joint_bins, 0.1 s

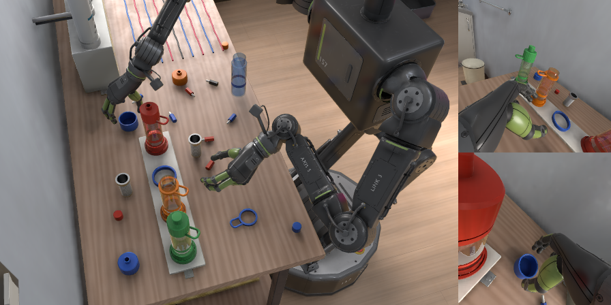R joints 94 52 -119 89 58 -37 58, 584 -309 53, 0 0 -100, 100 0 0, 66, tips 15 6 124, 23 87 126, 7 87 125, -10 40 66, -21 39 60. L joints 40 25 -78 125 -19 -98 145, 450 18 110, 63 -53 -56, -64 -77 0, 62, tips 15 -9 125, 24 -85 125, 6 -85 125, -10 -40 66, -21 -39 60. Torso joints 414. Base. Camera 700 644 1120, -25 -53 -81, -90 43 0

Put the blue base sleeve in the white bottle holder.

126 127 128 127 126 129 129 174 128 129 128 128 127 128 128 128 128 128 128 128 128 128 128 128 128 128 128 128 128 128 163 128 128 128 128 128 128 128 128 128 128 128 128 128 128 128 128 128 128 128
